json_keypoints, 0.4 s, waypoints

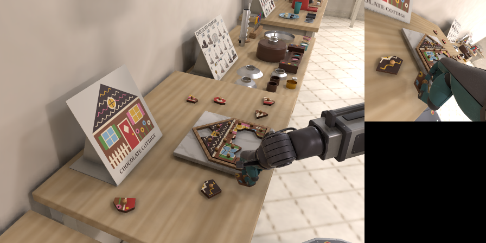R 389 380 48, -1 0 -100, 82 -57 0, 0, tips 18 36 104, 19 58 104, 6 33 79, -8 29 72, -16 30 62. Base. Camera 29 1027 721, 59 -59 -55, -69 -72 4
{"arm": {"points": [390.3, 380.5, 167.6, 381.3, 386.1, 47.7, 397.7, 374.6, 47.6], "thumb": [17.6, 35.8, 104.1], "index": [18.8, 58.2, 104.1], "middle": [6.4, 33.2, 78.6], "ring": [-8.3, 29.2, 71.8], "little": [-16.4, 30.3, 62.3]}, "base": [0.0, 0.0, 0.000]}

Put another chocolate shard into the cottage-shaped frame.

{"arm": {"points": [474.5, 386.7, 184.3, 463.2, 387.2, 64.4, 483.1, 386.6, 64.2], "thumb": [17.6, 39.9, 101.5], "index": [19.9, 52.7, 101.3], "middle": [7.1, 31.4, 72.1], "ring": [-8.2, 27.5, 65.7], "little": [-15.4, 29.5, 59.5]}, "base": [-0.1, 0.0, 0.000]}
